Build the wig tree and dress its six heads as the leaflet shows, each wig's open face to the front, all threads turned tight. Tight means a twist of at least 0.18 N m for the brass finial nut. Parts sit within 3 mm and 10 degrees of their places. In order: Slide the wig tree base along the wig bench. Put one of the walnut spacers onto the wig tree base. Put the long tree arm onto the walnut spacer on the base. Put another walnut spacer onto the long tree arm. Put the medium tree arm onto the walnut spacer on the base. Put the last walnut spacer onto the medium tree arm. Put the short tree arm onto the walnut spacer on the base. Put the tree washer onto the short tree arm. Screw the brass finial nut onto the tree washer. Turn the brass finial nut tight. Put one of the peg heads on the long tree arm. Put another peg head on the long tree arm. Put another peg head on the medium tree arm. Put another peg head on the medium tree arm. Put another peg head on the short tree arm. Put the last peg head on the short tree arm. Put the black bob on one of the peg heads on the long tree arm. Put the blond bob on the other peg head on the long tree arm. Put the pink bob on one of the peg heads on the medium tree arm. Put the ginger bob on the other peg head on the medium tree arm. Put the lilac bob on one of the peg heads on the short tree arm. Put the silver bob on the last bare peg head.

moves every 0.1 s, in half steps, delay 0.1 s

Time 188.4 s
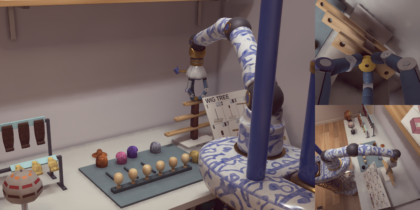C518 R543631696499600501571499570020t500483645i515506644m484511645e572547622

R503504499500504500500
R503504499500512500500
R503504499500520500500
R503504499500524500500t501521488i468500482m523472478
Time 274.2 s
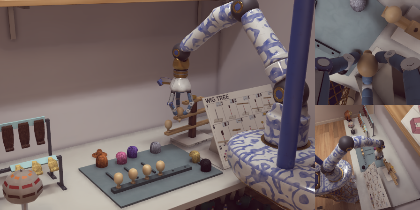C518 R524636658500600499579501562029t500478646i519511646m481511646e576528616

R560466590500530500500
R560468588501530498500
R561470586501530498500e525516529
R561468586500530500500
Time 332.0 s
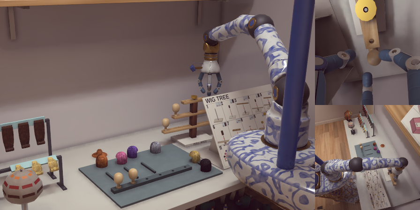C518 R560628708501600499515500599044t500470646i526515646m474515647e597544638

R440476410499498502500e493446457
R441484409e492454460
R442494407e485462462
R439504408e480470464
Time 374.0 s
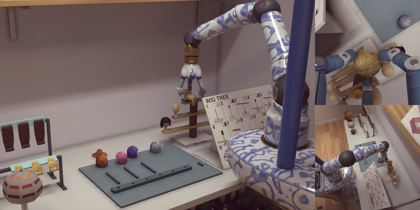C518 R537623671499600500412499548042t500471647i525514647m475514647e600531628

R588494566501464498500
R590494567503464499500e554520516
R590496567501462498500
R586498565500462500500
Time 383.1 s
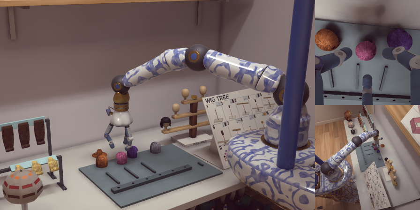C518 R464663633499600501598501518056t500463647i531518646m469518646e536570608

R495526496498520499500
R495536496498518499500
R498538499500510500500
R500536500
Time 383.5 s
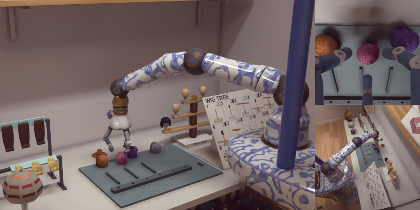C518 R464668632499600500600501508056t500463647i531518646m469518646e535574608

R501532498500502500500
R500518500
R500506500
hold
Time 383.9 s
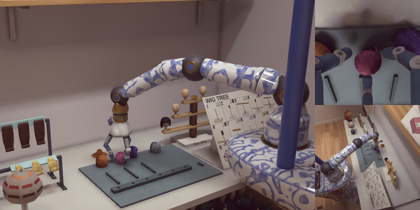C518 R464675632500600500600500505056t500463647i531518646m469518646e534579607

Rt500504499i498499500m502499500
Rt500506499i496498500m504498500
Rt500505500
Rt500504500i496498500m504498500
Rt500504500i496498500m504498500
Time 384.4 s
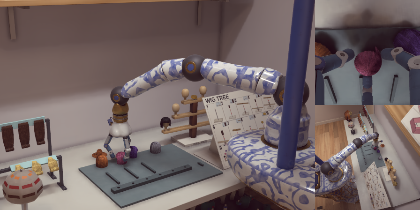C518 R464675632499600500600501505049t500468646i528516646m472516646e534579607

Rt500505500i496498500m504498500
Ri496498500m504498500
Rt500501499i498498499m502498499
R500498500t500503499i495496498m505497498
R500480500
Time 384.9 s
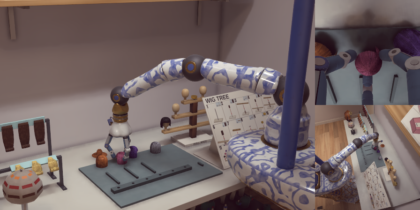C518 R464675632499600500600501505043t500471647i525515647m475515647e534579607

R500460500i495498498
R502452501t500504499
R500456500
R500474500
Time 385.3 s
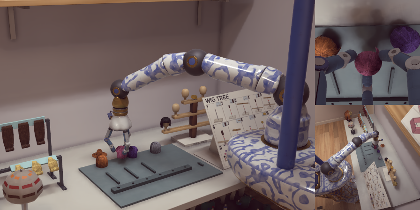C518 R464667632499600500600501506042t500471647i525515646m475514646e535574607

hold
hold
hold
R511488511500484500500
R522474521500468500500
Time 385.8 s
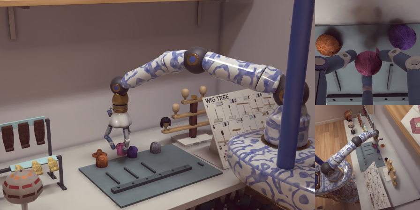C518 R464665632499600500600501505042t500472647i525515646m475514646e535572607

R535458533500452500500
R542450540500440500500
R548444547498434499500e547452540
R550442547498430499500e549458540
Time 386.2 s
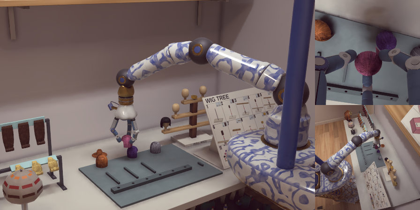C518 R470657638499600500592501538042t500472647i525515646m475514646e541563612

R550442549500428500500e550460537
R548444547500430500500
R550446549498430499500
R551450550499430497500
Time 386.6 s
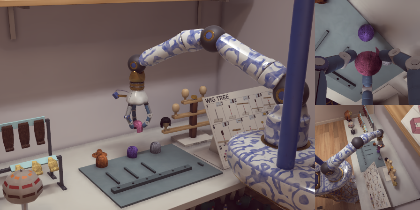C518 R481645649499600500561500579042t500472647i525515646m475514646e552554620

R553452551501430498500
R553452551500430500500
R556456554498430499500i496497499
R557462557498430499500
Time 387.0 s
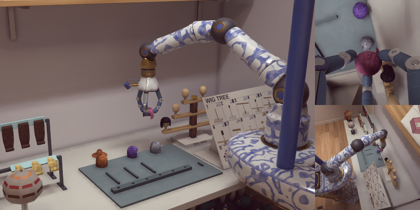C518 R492634659500600501513500599042t500472647i525515646m475514646e562548625

R557466557498428499500
R558470555500430500500e547498529
R559478557500430500500e547504529
R561486558498430499500e543508527
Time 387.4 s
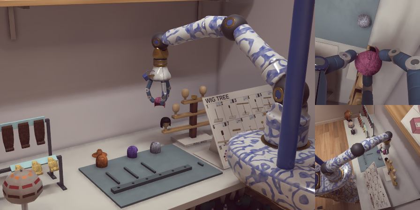C518 R504627672500600500462500592042t500472647i525514646m475514646e572546631

R558496555498432499500e537512525
R553506551500438500500e534514524
R542510540500452500500e525514518
R530508529501466498500e516512513
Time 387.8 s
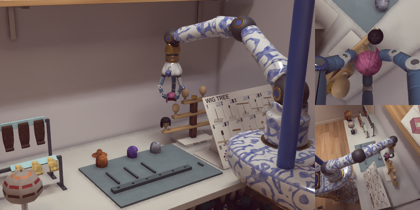C518 R517625684500600500422500563042t500472647i525514646m475514646e581548636

R516504515501482498500
hold
hold
hold
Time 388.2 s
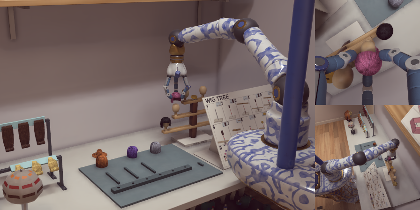C518 R521627688501600500413501550042t500472647i525514646m475514646e583550638

R501512498502500501500
R501524498504500501500
R501532498
R501532498
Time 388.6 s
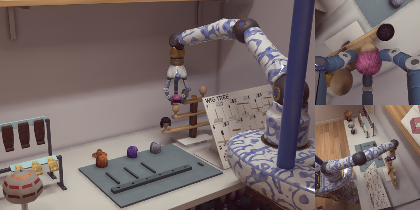C518 R521630687500600502413500550042t500472647i525514646m475514646e584550638

R501532498
R500530500
R500522500
R500516500
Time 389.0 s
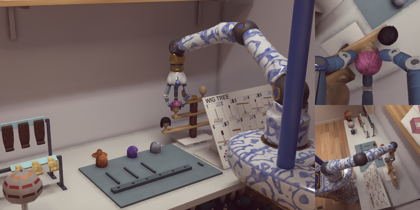C518 R521637687500600501413500550042t500472647i525514646m475514646e584552639

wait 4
Rt500502499i498499499m502499499
Rt500501500i499500500m501500500
Rt500499500i501500500m499500500
Rt500498500i502501500m498501500
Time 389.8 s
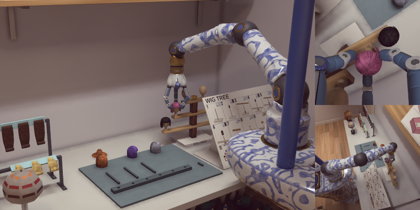C518 R521638687500600502413499550042t500471647i526515646m475515646e584553640

Rt500497500i502501500m498501500
Rt500497500i503502500m497502500
Rt500495500i504502500m496502500
Ri503502500
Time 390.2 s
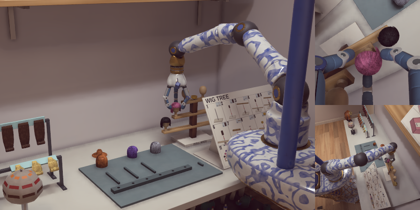C518 R521638687500600502413499550048t500468647i528516646m473516646e584553640

Rt500497500
Rm499501500
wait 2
R500480500
R499460497t500497500i502501500m497501500
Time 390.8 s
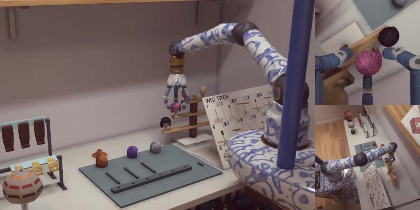C518 R521638687500600502413499550055t500464647i531518647m469518646e584553640

R484452485499494502500i503502500m497502500
R466462472499486502500t500497500
R449490459501476503500
R440516449501468503500e476508495
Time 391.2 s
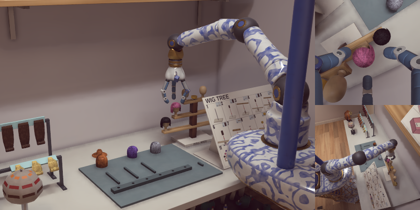C518 R518630684499600501411499545061t500462647i533519647m467519646e583549637

R435528445501464503500e473516498
R437530446501464503500
R437530446502464505500
R437530446502464505500
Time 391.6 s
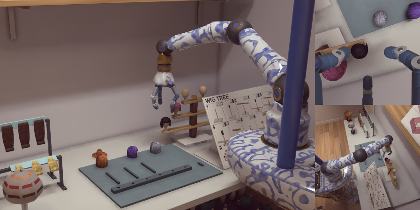C518 R506633675498600502403497525062t500461647i534519647m467520646e576551636

R439528446503464503500
R439528446503464503500
R438528448503464503500
R438530448503466503500
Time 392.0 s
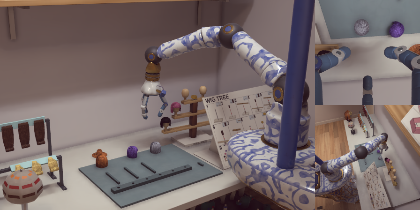C518 R493640663495600503400495498062t500461647i534519647m467520646e568555634

R439530446503466503500e461534489
R439530446503464503500e463534486
R440530449503464503500e458534482
R438528448505466504500
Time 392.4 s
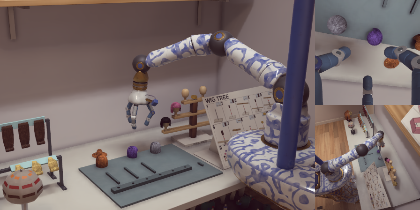C518 R479647651492600503404493472062t500461647i534519647m467520646e559562631

R437530446505466504500
R439530446505464504500
R439530446505464504500
R438530448505466504500
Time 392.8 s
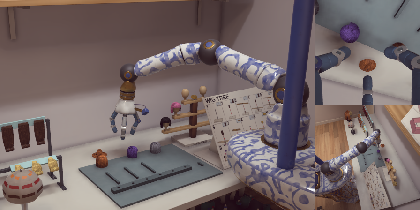C518 R464654638489599504417493445062t500461647i534519647m467520646e549569625

R440528449505468504500
R444528451506470502500
R454522459506478502500
R468516473503488503500
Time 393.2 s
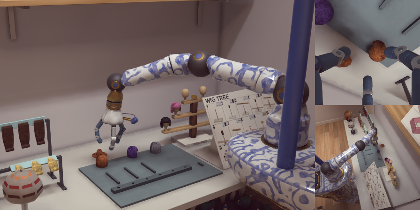C518 R452660627486599504433494426062t500461647i534519647m467520646e539579615

R484508487501494503500
hold
hold
R500498500
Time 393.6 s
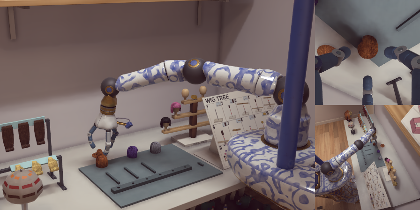C518 R447662623485599504438494422062t500461647i534520647m467520646e535583610

R500500500500498500500
R498514499503488499500
R497528501503478499500
R496538500503478499500
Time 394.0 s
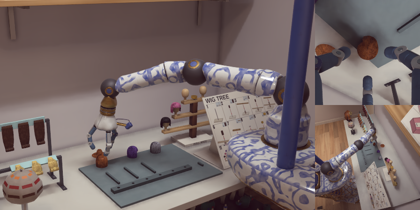C518 R447664623485599505443495418062t500461647i534520647m467520646e535583610

R495542502502484501500
R495542502502492501500
R495534502
R497518501
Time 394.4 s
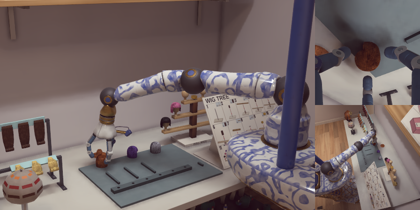C518 R446673624485599504451496413062t500461647i534519647m467520646e533591607

R500506500
R500500500
Rt500503500i498499500m502499500
Rt500505500i496497500m504497500
Rt500505500
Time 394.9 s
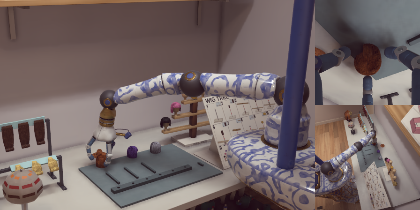C518 R445675624485599504451496413062t500461647i533519647m467520646e533593606

Rt500505500i496497500m504497500
Rt500505500i496498500m504498500
Rt500505500i496498500m504498500
Rt500505500i496498500m504498500
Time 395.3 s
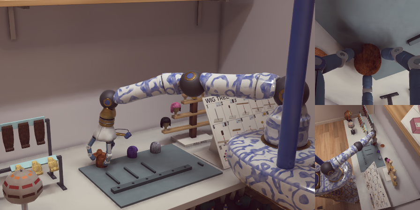C518 R445675624485599504451496413051t500467647i529517647m471517646e533593606

Rt500505500i496498500m504498500
Rt500505500i496498500m504498500
Rt500502499i498499499m502499499
Rt500504498i494496498m506496498
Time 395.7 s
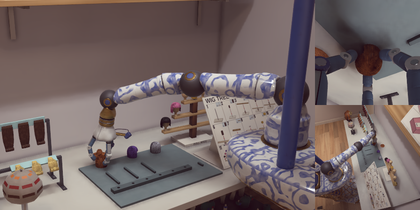C518 R445674624485599504451496413042t500473647i526515647m474515647e533593606

hold
R500496500i494497498
R500478500m505497498
R500460500
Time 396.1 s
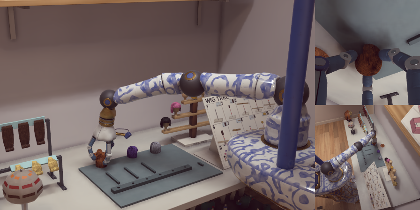C518 R445674624485599504451496413041t500473646i525514647m475514646e533593606

R500452500
R500458500
R500474500
hold
